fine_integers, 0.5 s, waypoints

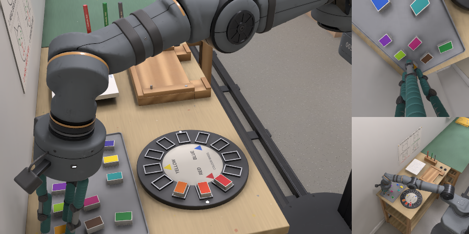R 781 180 773, 24 2 -97, -97 -9 -24, 34. Camera 690 660 1321, -18 -79 -59, -98 22 0
78099,18042,77252,-21800,19940,-2361,3351

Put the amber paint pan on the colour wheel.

78141,18025,76787,-21707,20037,-2385,3350
